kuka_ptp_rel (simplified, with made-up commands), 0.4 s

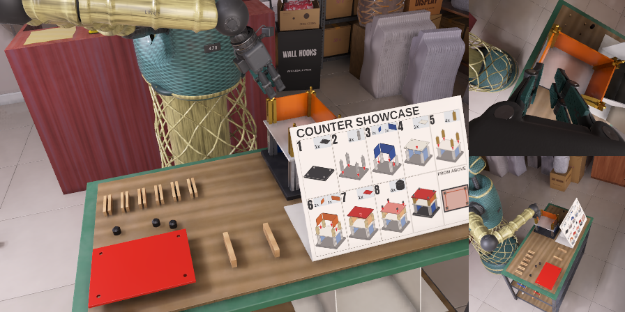R joints 116 40 71 121 -62 -53 -20, 594 23 1044, -4 47 -88, 100 2 -3, 24. Torso joints 610. Camera 1474 -425 1491, -78 29 -56, 39 92 -8

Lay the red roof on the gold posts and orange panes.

PTP_REL {A1 -9.50, A2 11.64, A3 3.85, A4 1.85, A5 2.82, A6 8.84, A7 -17.39}
SET_torso({t1 0.8})
